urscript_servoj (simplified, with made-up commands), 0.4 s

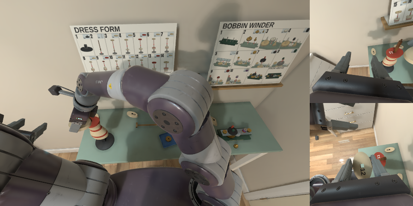R joints -55 32 -13 96 -148 -41 -58, 297 288 361, -3 56 -83, 100 5 0, 56. L joints 80 -19 27 127 -102 -55 -151, 284 440 370, 83 14 -54, -8 -93 -37, 61. Torso joints 733. Base. Camera 16 -1 804, 63 -3 -77, -4 -100 0
right: servoj([-0.9619, 0.5498, -0.2194, 1.6819, -2.5848, -0.7194, -1.0089])
right: rq_move(102)
left: servoj([1.3984, -0.3302, 0.4771, 2.2138, -1.7878, -0.9517, -2.6408])
left: rq_move(89)
set_torso([0.733])
set_base([0.000, 0.000, 0.0000])

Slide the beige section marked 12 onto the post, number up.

right: servoj([-0.8758, 0.6611, -0.2302, 1.5203, -2.5512, -0.7963, -1.0774])
right: rq_move(112)
